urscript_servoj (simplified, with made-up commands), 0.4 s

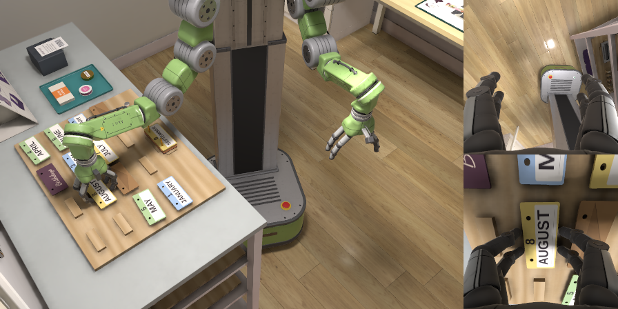R joints 56 5 40 62 128 137 -46, 341 -580 35, 0 0 -100, -49 87 0, 59, tips 18 -38 147, 18 37 147, -18 37 147, -18 -38 147. L joints 7 -44 85 72 60 -147 143, 395 234 98, 0 0 -100, 0 -100 0, 126, tips 18 74 147, 18 -74 147, -18 -74 147, -18 74 147. Torso joints 706. Base. Camera 1338 -324 1285, -64 11 -76, 20 98 -2
right: servoj([0.9727, 0.0905, 0.6969, 1.0832, 2.2411, 2.3846, -0.8094])
right: rq_move(135)
right: set_thumb([0.018, -0.038, 0.147])
right: set_index([0.018, 0.037, 0.147])
right: set_middle([-0.018, 0.037, 0.147])
right: set_ring([-0.018, -0.038, 0.147])
left: servoj([0.1192, -0.7690, 1.4766, 1.2555, 1.0415, -2.5734, 2.4930])
left: rq_move(0)
left: set_thumb([0.018, 0.074, 0.147])
left: set_index([0.018, -0.074, 0.147])
left: set_middle([-0.018, -0.074, 0.147])
left: set_ring([-0.018, 0.074, 0.147])
set_torso([0.706])
set_base([0.000, 0.000, 0.0000])

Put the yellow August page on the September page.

right: rq_move(177)
right: set_thumb([0.018, -0.034, 0.147])
right: set_index([0.018, 0.032, 0.147])
right: set_middle([-0.018, 0.031, 0.147])
right: set_ring([-0.018, -0.033, 0.147])
set_base([0.000, 0.000, 0.0005])
